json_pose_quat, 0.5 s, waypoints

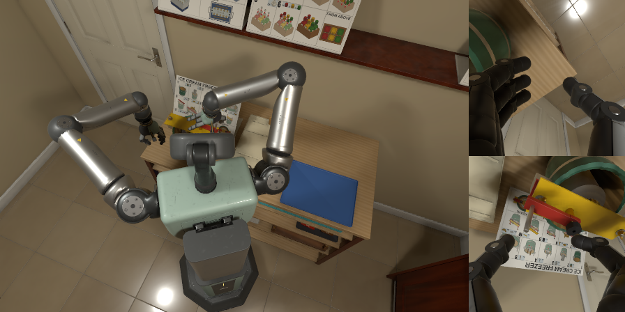R 486 -89 346, 38 -1 -92, 6 100 1, 67, tips 0 -49 145, 23 103 129, 0 35 137, -23 102 130. L 520 200 239, 1 -1 -100, -18 98 -2, 38, tips 0 29 145, 23 -27 146, 0 -27 146, -23 -27 146. Base. Camera -310 22 1327, 51 -15 -85, -24 -97 3
{"right": {"position": [0.486, -0.089, 0.346], "rotation": [0.194, 0.033, 0.980, 0.001], "gripper": 0.067, "thumb": [0.000, -0.049, 0.145], "index": [0.023, 0.103, 0.129], "middle": [0.000, 0.035, 0.137], "ring": [-0.023, 0.102, 0.130]}, "left": {"position": [0.520, 0.200, 0.239], "rotation": [0.003, -0.089, 0.996, -0.008], "gripper": 0.038, "thumb": [0.000, 0.029, 0.145], "index": [0.023, -0.027, 0.146], "middle": [0.000, -0.027, 0.146], "ring": [-0.023, -0.027, 0.146]}, "base": [0.000, 0.000, 0.000]}

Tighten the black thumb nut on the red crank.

{"right": {"position": [0.489, -0.124, 0.316], "rotation": [0.280, -0.219, 0.932, 0.070], "gripper": 0.042, "thumb": [0.000, -0.030, 0.129], "middle": [0.000, 0.028, 0.131], "ring": [-0.023, 0.102, 0.129]}, "left": {"position": [0.533, 0.087, 0.297], "rotation": [0.005, -0.324, 0.946, -0.012], "index": [0.023, -0.027, 0.147], "ring": [-0.023, -0.027, 0.147]}}
